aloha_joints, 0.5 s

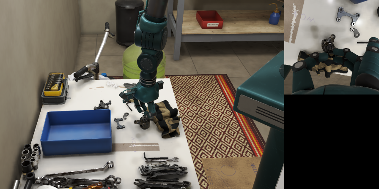R joints -21 69 110 4 -4 39, 509 157 64, 12 -3 -99, 94 -31 12, 10, tips 0 -18 129, 35 91 139, 12 11 131, -12 11 131, -35 83 143. Camera -142 942 824, 54 -64 -55, -76 -65 2
[-0.359, 1.196, 1.917, 0.075, -0.071, 0.676, 0.08, 0.000, -0.018, 0.129, 0.035, 0.091, 0.139, 0.012, 0.011, 0.131, -0.012, 0.011, 0.131, -0.035, 0.083, 0.143]

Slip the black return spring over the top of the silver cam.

[-0.361, 1.245, 1.881, 0.076, -0.077, 0.677, 0.00, 0.000, -0.014, 0.127, 0.035, 0.092, 0.138, 0.012, 0.006, 0.128, -0.012, 0.008, 0.129, -0.035, 0.084, 0.142]
